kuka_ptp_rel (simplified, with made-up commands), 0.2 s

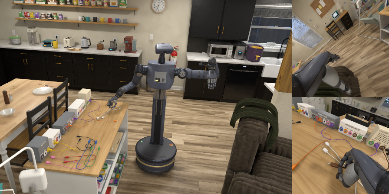R joints -45 13 36 132 5 -64 78, 252 -496 63, 37 6 -93, 15 -99 0, 0, tips 17 36 106, 19 54 108, 6 43 68, -10 41 60, -21 40 55. L joints 8 89 34 111 91 -95 20, 410 452 472, 0 0 -100, -100 0 0, 96, tips 15 12 123, 21 -106 124, 4 -106 125, -13 -107 122, -28 -104 102. Torso joints 800. Base. Camera 2347 87 1198, -90 -9 -42, -12 99 4

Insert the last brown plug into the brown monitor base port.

R: PTP_REL {A1 3.61, A2 -2.16, A3 0.91, A4 -0.95, A5 -5.30, A6 -5.49, A7 5.66}
L: PTP_REL {A1 -0.01, A2 -0.30, A3 0.01, A4 0.20, A5 -0.24, A6 -0.09, A7 0.03}
SET_torso({t1 1.5})
